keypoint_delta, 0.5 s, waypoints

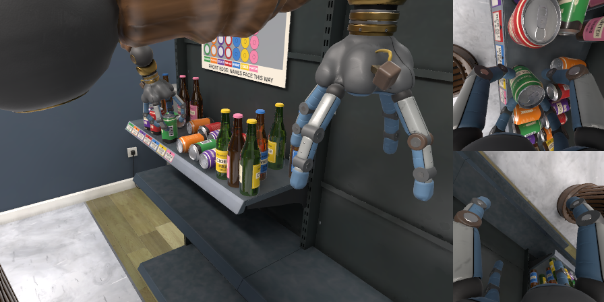R 190 204 467, 0 100 0, -57 0 82, 195, tips 0 -110 179, 109 0 179, 0 109 179, -109 0 179. L -233 410 1315, 26 94 20, 6 -22 97, 81, tips 0 50 179, 50 0 179, 0 -50 179, -50 0 179. Base. Camera 502, 0 38 92, 100 -1 0

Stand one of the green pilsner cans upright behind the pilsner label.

R499499501501500500501501500 L528486521414534450464492464t500496499i494500499m500506499r506500499 B500500500
